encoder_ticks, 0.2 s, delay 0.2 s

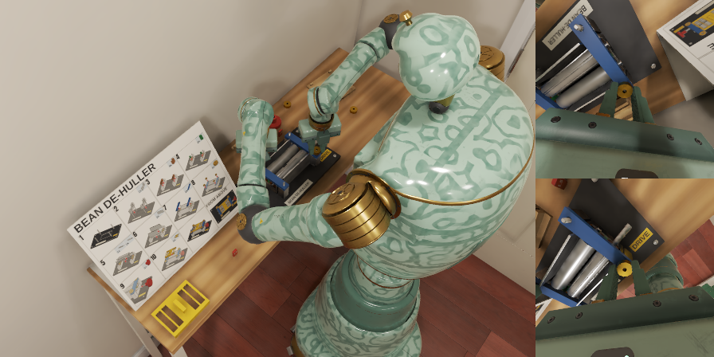R joints 73 27 -99 114 96 -98 156, 334 -72 86, 0 0 -100, -58 -82 0, 23. L joints 42 13 -50 92 91 -139 -122, 437 77 87, 0 0 -100, 73 68 0, 23. Torso joints 434. Base. Camera -138 708 1286, 36 -42 -83, -76 -65 0
2874,2350,923,3345,3137,932,3821,23,2531,2191,1484,3097,3089,472,659,23,434,0,0,2048

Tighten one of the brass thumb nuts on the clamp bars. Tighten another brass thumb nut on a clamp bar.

2866,2352,933,3346,3138,920,3456,38,2535,2193,1480,3096,3087,480,1018,38,434,0,0,2048
